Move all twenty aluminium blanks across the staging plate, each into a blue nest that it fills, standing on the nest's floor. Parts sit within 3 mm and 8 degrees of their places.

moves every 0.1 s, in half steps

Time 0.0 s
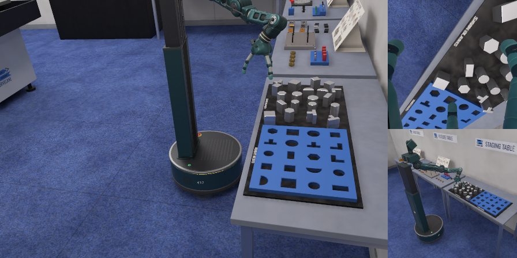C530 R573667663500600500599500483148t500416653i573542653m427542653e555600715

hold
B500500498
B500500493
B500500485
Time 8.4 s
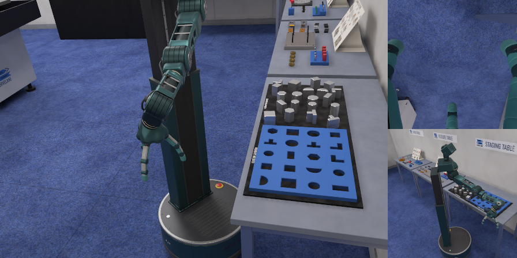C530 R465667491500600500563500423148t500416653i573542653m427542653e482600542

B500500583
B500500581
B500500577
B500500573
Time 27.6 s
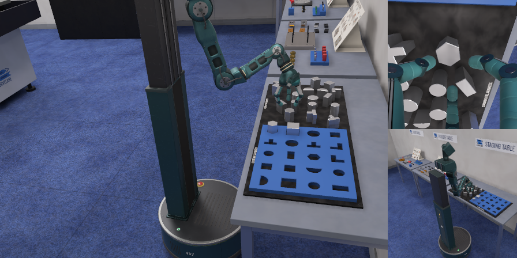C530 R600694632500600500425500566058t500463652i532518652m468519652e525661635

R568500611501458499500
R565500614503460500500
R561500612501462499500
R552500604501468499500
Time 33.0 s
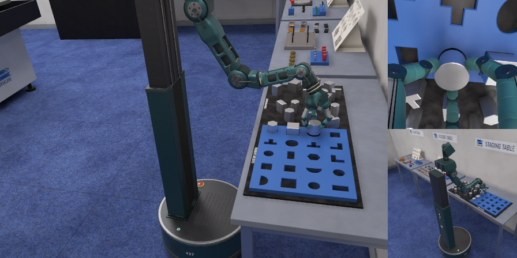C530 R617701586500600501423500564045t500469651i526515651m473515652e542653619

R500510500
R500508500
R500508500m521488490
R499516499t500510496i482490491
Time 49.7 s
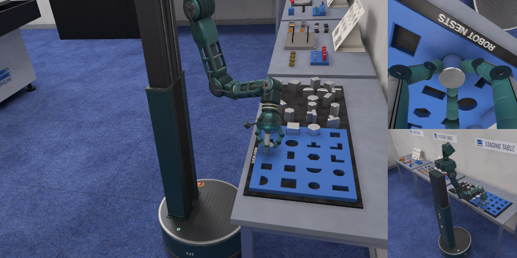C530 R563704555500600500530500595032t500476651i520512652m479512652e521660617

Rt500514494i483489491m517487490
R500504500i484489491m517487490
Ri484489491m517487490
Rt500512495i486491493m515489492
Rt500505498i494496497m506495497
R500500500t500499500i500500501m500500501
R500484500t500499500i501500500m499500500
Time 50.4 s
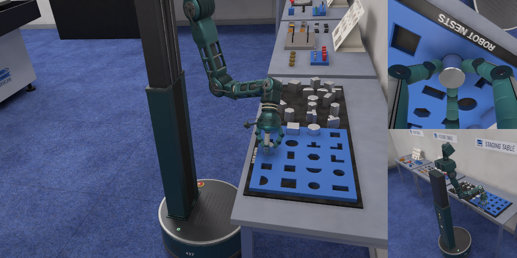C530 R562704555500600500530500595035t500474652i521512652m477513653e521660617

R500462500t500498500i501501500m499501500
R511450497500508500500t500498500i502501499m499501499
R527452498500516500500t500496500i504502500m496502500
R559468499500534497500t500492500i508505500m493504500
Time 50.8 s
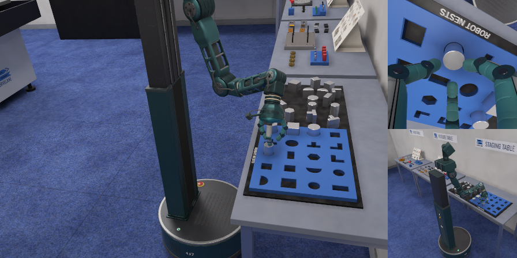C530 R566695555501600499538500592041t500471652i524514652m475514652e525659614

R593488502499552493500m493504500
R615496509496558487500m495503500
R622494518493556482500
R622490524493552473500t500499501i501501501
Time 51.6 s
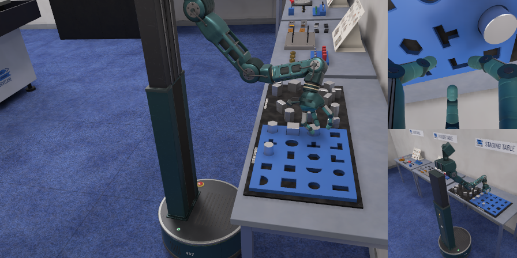C530 R617691566531594485588477542055t500464653i531518653m469518652e554643609

R605494572514542469500
R596496585519542472500
R587494597522542474500
R572496610525540480500
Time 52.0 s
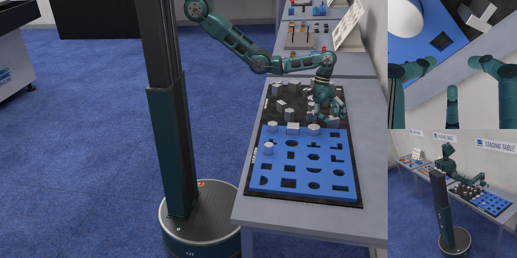C530 R638690585544588486590456509055t500464653i531518653m469518652e564636613

R558498618530540487500
R544500624532540493500
R531502626534540497500
R517502629533540501500
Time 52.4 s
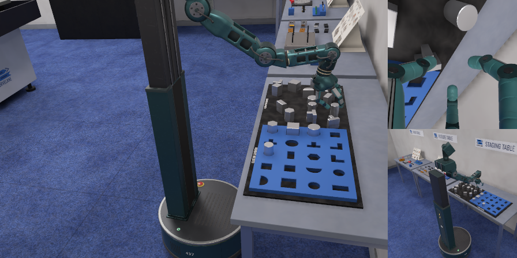C530 R646690612544589492585455472055t500464653i531518653m469518652e570631621

R504502630533542507500
R486504629530542515500
R467506628527542521500
R452508624524544527500
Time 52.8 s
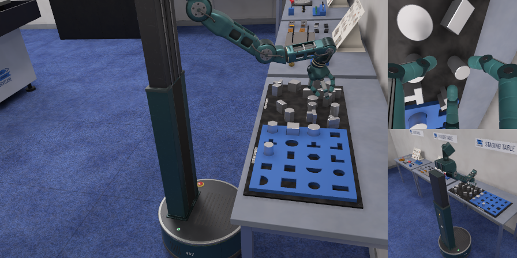C530 R641691640531595498575474439055t500464653i531518653m469518652e571631631

R440510618520546531500
R436510608516548532500
R435510601512548531500
R436508603507554524500
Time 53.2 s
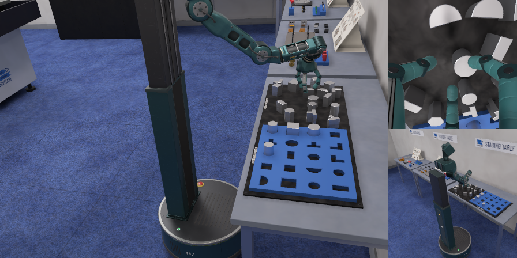C530 R627693664509600500551496414055t500464653i531518653m469518652e567636639

R435508610504562518500
R429506612503574514500
R425502611501582507500
R419500589501580501500
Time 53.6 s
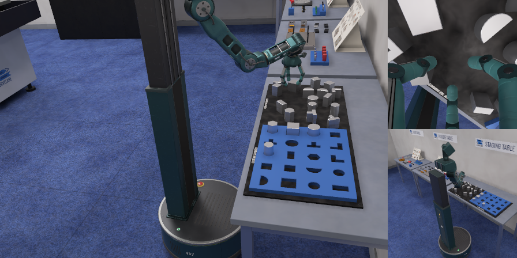C530 R612694687500600499499499400055t500464653i531518653m469518652e552647648

R417500562503574500500
R432504535503556500500
R455510517501534501500
R477510506501516501500
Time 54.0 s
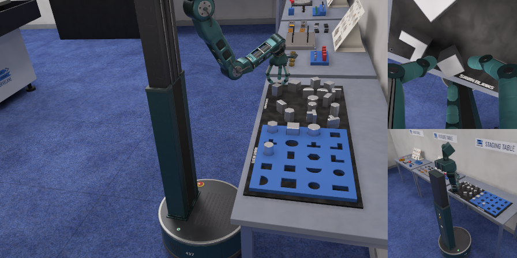C530 R599695694500600500464500407055t500464653i531518653m469518652e536655649

R493504501500506500500
hold
R500500500
hold
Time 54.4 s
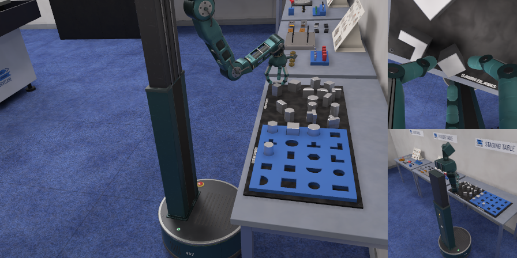C530 R598696694500600500462500407055t500464653i531518653m469518652e535656649

R500508500
R501518499
R500528497
R500534500
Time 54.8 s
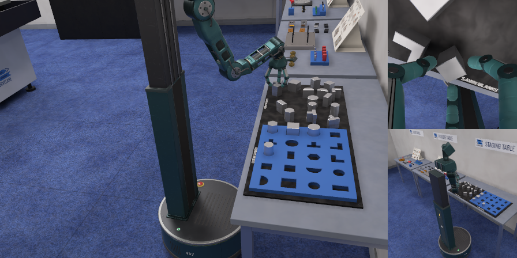C530 R599700694500600500462500407055t500464653i531518653m469518652e535656649

R500530500
R500520500
R499510499
R500504500
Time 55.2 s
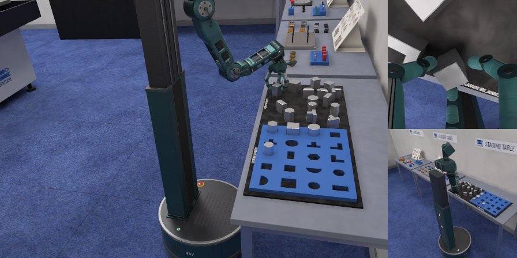C530 R598704694500600500462500407055t500464653i531518653m469518652e534657648

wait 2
Rt500502500i498499500m501499500
Rt500508500i493496500m506497500
Rt500513500i489494500m510494500
Rt500513500i489494500m510494501
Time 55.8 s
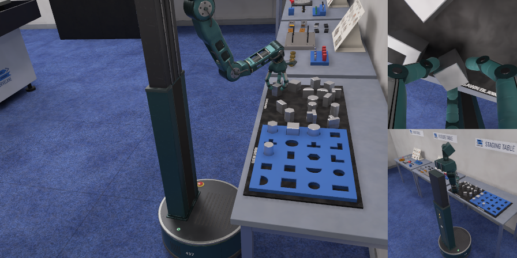C530 R599704694500600500462500407044t500471653i526515653m473516652e534657648

Rt500504499i495497499m503499499
Rt500507496i493496496m509495495
Rt500513493i487492492m518490491
Ri488493493m517490492
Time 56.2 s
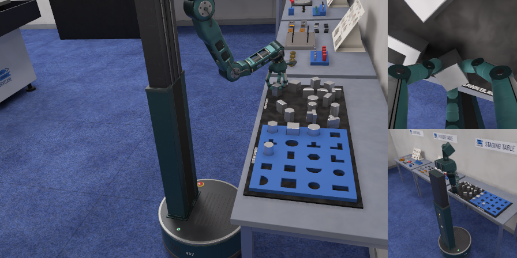C530 R599704694500600500462500407037t500472652i520512652m474515652e534657648

R499498499t500511495i491495495m515491494
R499480499
R501458499t500511496
R506434489500504500500t500513495i489494495m516490493
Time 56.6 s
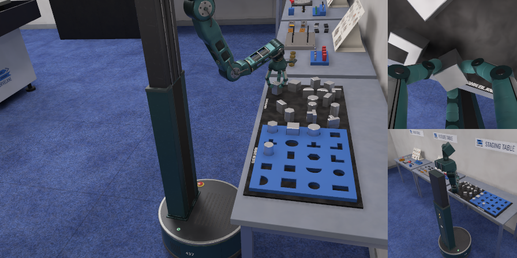C530 R599700694500600500462500407037t500473652i520511651m474515652e534656649

R508420474500508500500t500515494i487493494m518489491
R516416446500514500500t500516494i485492493m520488490
R526422416500522500500i486492493m520488490
R538446389499530501500m520488490
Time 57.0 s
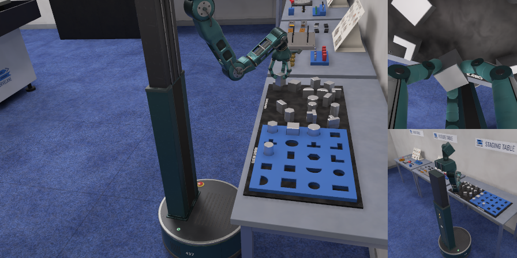C530 R602683683501600500453501412036t500473652i519511651m475515652e538655646

R545478374500534503500m520488490
R548496368499536501500
R551500368500536500500
R552500369499534499500
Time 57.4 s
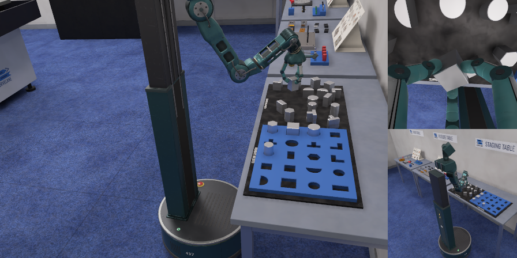C530 R613681655500600501431500427036t500473652i519511651m475515652e543654637

R552498369497534500500
R552498369497532500500t500516493m520487490
R552498369499530499500m520487490
R548498368499528499500m520487490
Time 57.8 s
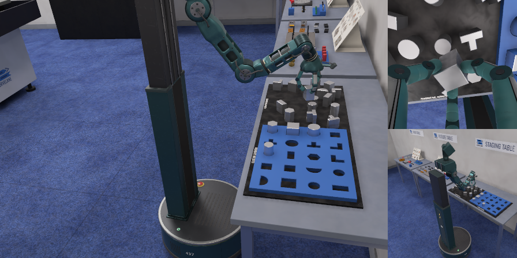C530 R624681627499600500416500446036t500473652i519511651m475515652e550650626

R545500368499528499500i486493494m520487490
R542516368499526499500i486493494m520487490
R538536367499524499500i487493494m520487490
R533554375499522499500i486493494m520486490
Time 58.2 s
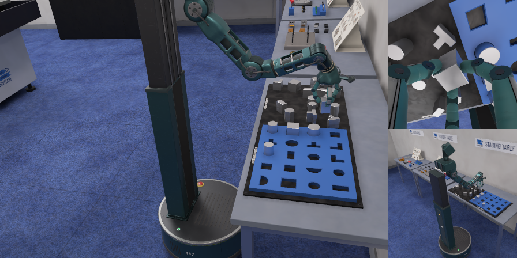C530 R633685598499600500407499463036t500473652i520511651m475515652e557642614

R529564391499520499500i486493494m520486490
R519560421499514499500i486493494m520486490
R511544452499508499500i486493494m520486490
R505524477i486493494m520486490
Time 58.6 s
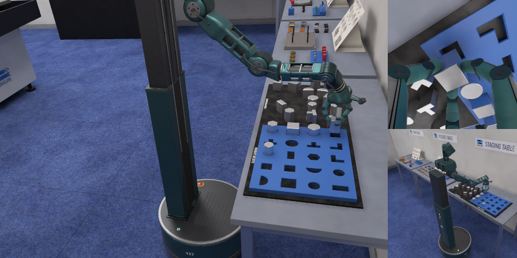C530 R638697580499600501403499474036t500473652i520511651m475515652e562634604

Ri486493494m520486490
Ri486493494m520486490
R500498503499500499500i486493494m520486490
Ri486493493m520486489
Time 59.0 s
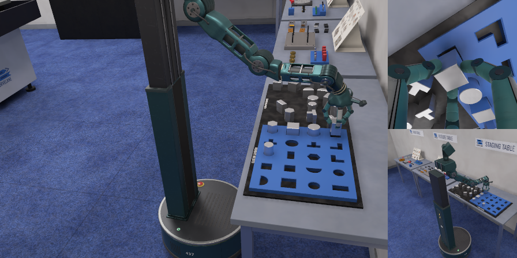C530 R638698579500600500403500474036t500473652i520511652m475515652e562633604

Ri486494493m520486489
R500500500i486494493m520486489
R500502500i487494494m519486490
R500504500i487494494m519485490
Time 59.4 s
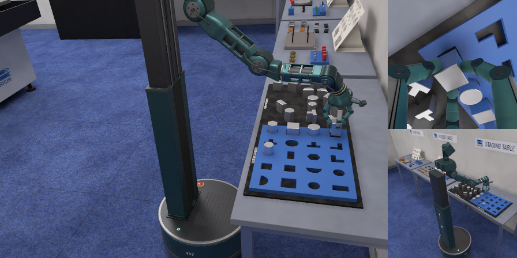C530 R638699579500600500403500474036t500473652i519511651m475515652e562633604

R500508500i487494494m519485490
R500510500i487494494m519485490
R500510500i487494494m519485490
R500508500i487494494m519485490
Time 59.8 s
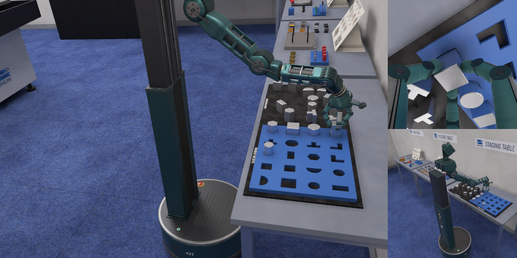C530 R638701579500600500403500474036t500473652i519511651m475515652e563633604

R500510500i487494494m519485490
R500510500i487494494m519485490
R500510500i487494494m519485490
R500510500t499516493i487494494m519485489
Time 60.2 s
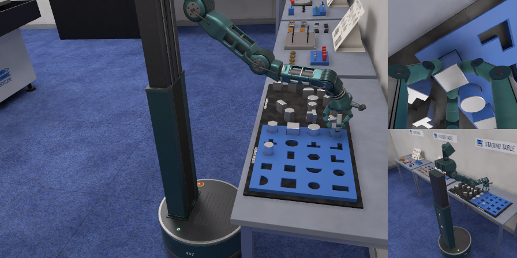C530 R638703579500600500403500474036t500473652i519511651m475515652e563632603

R500508500t499516493i487494494m519485489
R500504500t499516493i487494494m519485489
Rt499516493i487494494m519485489
Rt499516493i487494494m519485489
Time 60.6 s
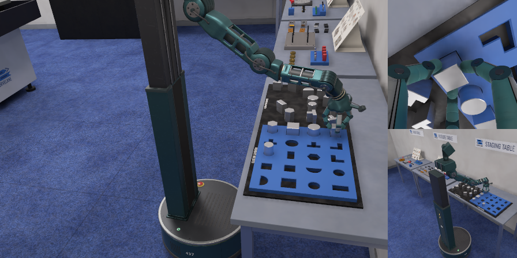C530 R638704579500600500403500474036t500473652i519511651m475515651e564631603

Rt499516493i487495494m519484489
R499504499t499513495i490496496m516487493
Rt500505499i496498499m506495498
R499498499t500499500i501500500m499500500
R500482500t500499500
R501462501t500499500i502501500m499501500
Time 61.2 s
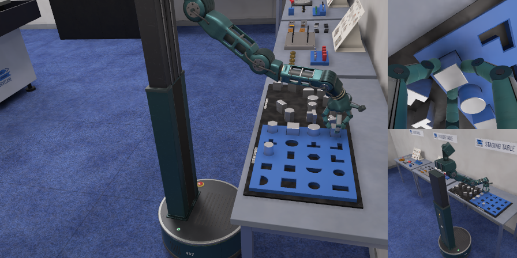C530 R638703579500600500403500474040t500471652i520512652m473516652e563632603

R502450510500494500500t500498500i502501500m499501500
R503454523500488500500t500495500i506503501m496502500
R508472547501476501500t500494500i509505500
R513490566501464501500i508505500m498501500
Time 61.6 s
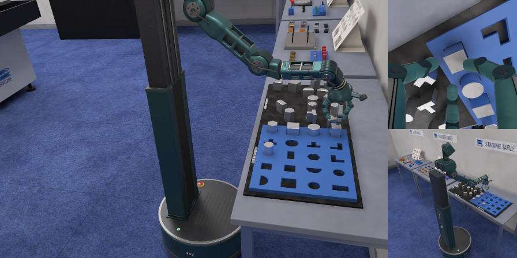C530 R639694584500600500406500465048t500467652i525514652m470517652e563634606

R514500575500458500500i506503500
R509502576500458500500t500499500
R505506558501468501500
R503510537501480501500
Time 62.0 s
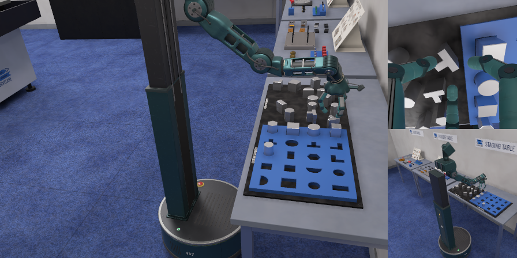C530 R641695599500600500420499440054t500464652i530518652m469518652e565633611

R500508517501490499500
R500502506
hold
hold
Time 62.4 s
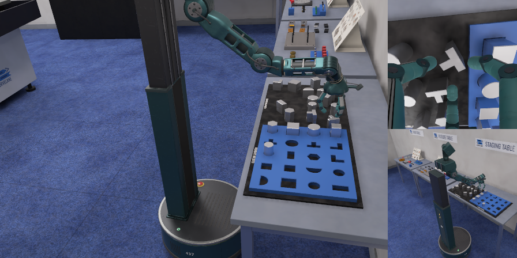C530 R641696602500600500423500436055t500464652i531518652m469518652e565634612

R501512499t500502500i499499500m501499500
R504526496t500505500i497498500m503498500
R504538496
R503542497i497498500m503498500
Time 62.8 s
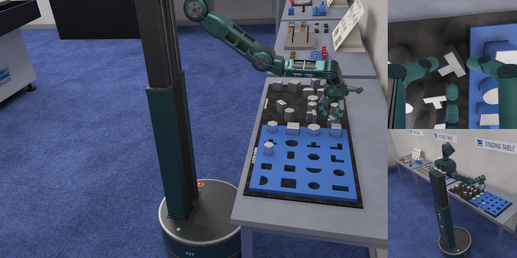C530 R642700601500600500423500436049t500468652i528516652m471516652e567631611

R500538500t500502500
R500524500500502500500t500507498i491495498m509495498
R499512501t500501500i499500500m501500500
R500504500500500500500t500505498i494496498m506496498
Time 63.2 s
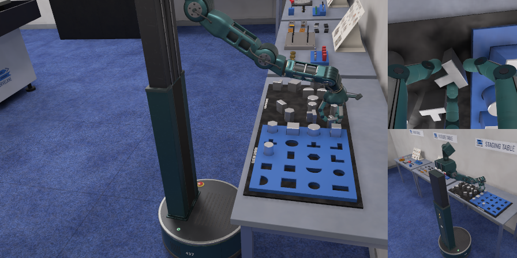C530 R642706601500600500422500437037t500473651i523513651m477513651e569629610

Rt500497501i503502501m497502501
Rt500497501
R500500500t500499502i501501502m499501502
Rt500507501i494497501m506497501
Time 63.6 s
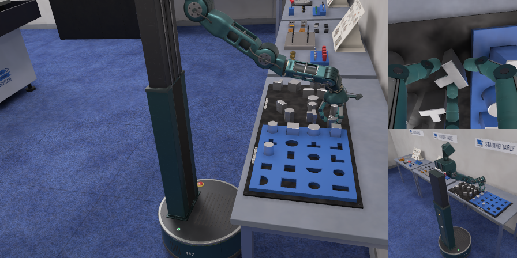C530 R642706601500600500423500437042t500471652i525515652m475515652e569628610

Rt500512500i491495500m509495500
Rt500513500i489494500m511494500
Rt500506500
Rt500504497i494497497m505497497
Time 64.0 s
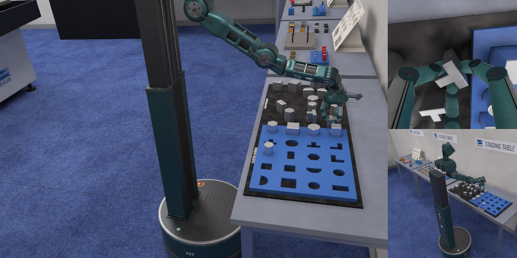C530 R642706601500600500423500437022t500482654i518510654m484509653e569628610

Rt500509494i487492492m511493492
Rt500515491i480488486m518490487
R500496500i480489488m517490490
R500476500t500513494m515491491
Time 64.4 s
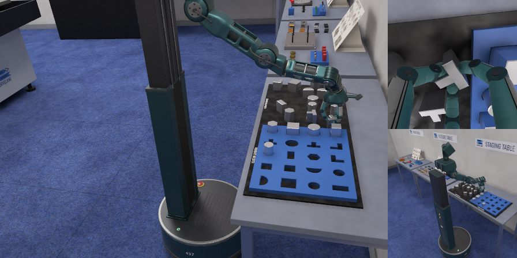C530 R642706601500600500423500437018t500484651i517510652m486508650e569629610

R499452499t500512494
R487432493500502500500
R469422486500504500500
R437436472500508500500
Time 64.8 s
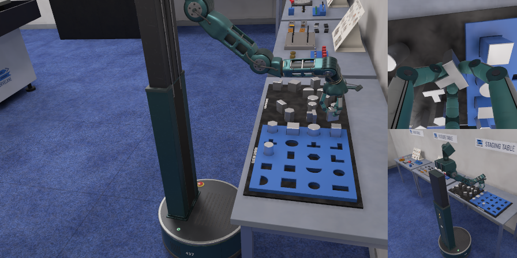C530 R639693600500600500422500438018t500484651i517510652m486508650e563636611

R409460459499512501500
R385482452500516503500
R372494448501518501500
R362500449501520501500
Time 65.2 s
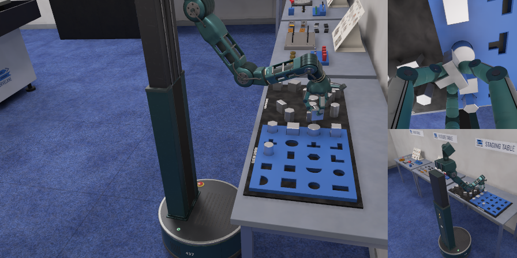C530 R616688590501600500415501447018t500484651i517510652m486508650e545649610

R359502452500522503500
R360504458500524503500
R361510462500526503500
R372534465501526501500
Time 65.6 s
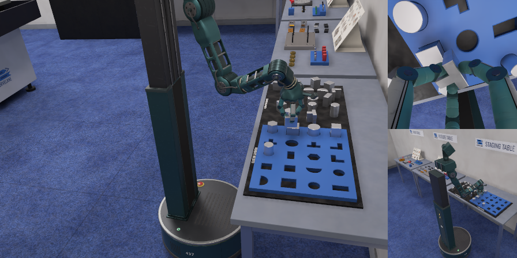C530 R587689580500600500407500462018t500484651i517510652m486508650e525658614

R391558469501524501500
R423560478500518503500
R455544486499512501500
R480524492
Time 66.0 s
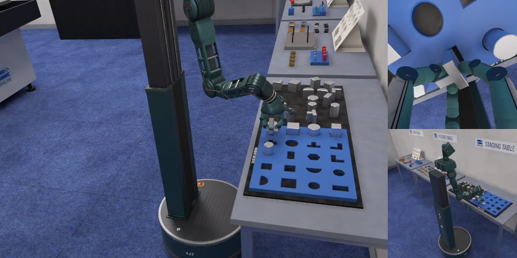C530 R569700575501600500403501475018t500484651i517510652m486508650e513662620

Ri480489488m515493492
hold
R500498500
R499498501499500501500m515493492
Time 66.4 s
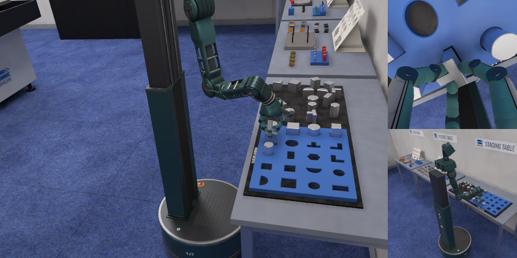C530 R568701575500600500403500476018t500484651i517510652m486508650e513662621

R499500501496500501500m515493492
R500504503492498500500m515493492
R500508503m515493492
R499510501m515493492
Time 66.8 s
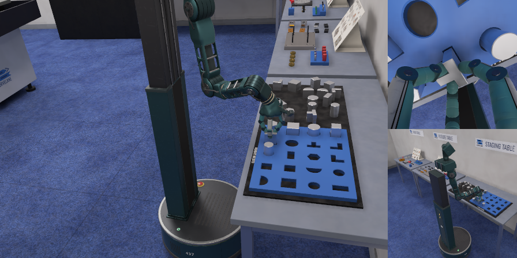C530 R568702575500600496403499475018t500484651i517510652m486508650e512663623

R499510501m515493492
R500512500m515493492
R500512500m515494492
R500510500m515494492
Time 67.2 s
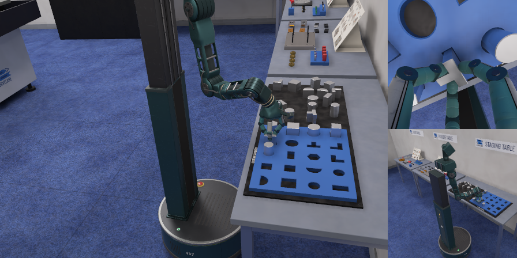C530 R568704575500600496403499475018t500484651i517510652m486508650e511663623

R500510500m515494492
R500510500m515494492
R500508500m515494492
Rm515494493
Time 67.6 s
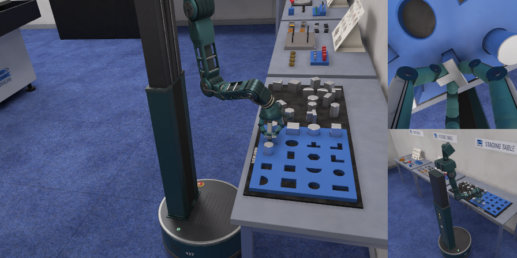C530 R568706575500600496403499475018t500484651i517510652m486508650e511663623

R500508500m515494493
Rm515494493
Rm515494493
Rt500508497i487492493m510496496
Rt500502499i497498498m502499499
R500500500t500499500i501500500m499500500
R499480499506500500500t500498500m499501500
R501458501508500500500t500498500i501501500m498501500
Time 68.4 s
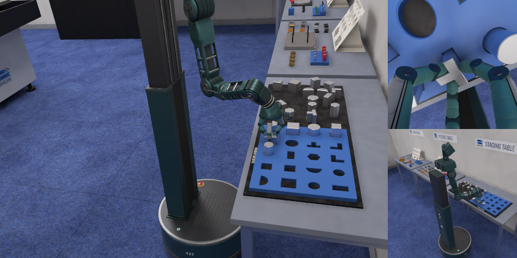C530 R568704575500600497403500475022t500482651i519511652m484509651e512663623

R510442513506498500500t500498500i501501500m498501500
R522446532501496501500t500493500i505503500m494504500
R540470556501492501500t500486501i510506500m488507501
R560492576501488501500t500484501i512507500m486508501
